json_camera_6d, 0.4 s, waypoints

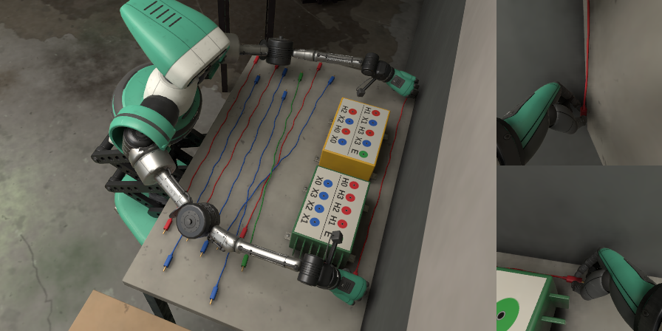R 295 317 1229, 25 16 96, 85 44 -29, 1, tips 15 34 124, 16 56 125, 6 44 71, -10 40 62, -21 39 56. L 606 -274 1653, 63 3 78, -61 -61 51, 2, tips 15 -34 124, 16 -58 125, 7 -44 69, -9 -40 61, -21 -39 55. Base. Camera 1209, 1 -58 -82
{"right": {"position": [0.295, 0.317, 1.229], "rotation": [0.465, -0.885, 0.024, 0.850, 0.439, -0.293], "gripper": 0.001, "thumb": [0.015, 0.034, 0.124], "index": [0.016, 0.056, 0.125], "middle": [0.006, 0.044, 0.071], "ring": [-0.010, 0.040, 0.062], "little": [-0.021, 0.039, 0.056]}, "left": {"position": [0.606, -0.274, 1.653], "rotation": [-0.487, 0.794, 0.365, -0.605, -0.608, 0.514], "gripper": 0.002, "thumb": [0.015, -0.034, 0.124], "index": [0.016, -0.058, 0.125], "middle": [0.007, -0.044, 0.069], "ring": [-0.009, -0.040, 0.061], "little": [-0.021, -0.039, 0.055]}, "base": [0.000, 0.000, 0.000]}

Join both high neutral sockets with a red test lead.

{"right": {"position": [0.284, 0.269, 1.165], "rotation": [0.465, -0.885, 0.025, 0.850, 0.438, -0.293], "gripper": 0.000, "thumb": [0.016, 0.048, 0.119], "index": [0.018, 0.043, 0.120], "middle": [0.006, 0.044, 0.066], "ring": [-0.010, 0.040, 0.059], "little": [-0.021, 0.039, 0.054]}, "left": {"position": [0.594, -0.322, 1.588], "rotation": [-0.486, 0.794, 0.365, -0.605, -0.607, 0.515], "gripper": 0.001, "thumb": [0.017, -0.048, 0.120], "index": [0.018, -0.047, 0.121], "middle": [0.007, -0.044, 0.065], "ring": [-0.009, -0.040, 0.057], "little": [-0.021, -0.041, 0.052]}, "base": [0.000, 0.000, 0.000]}
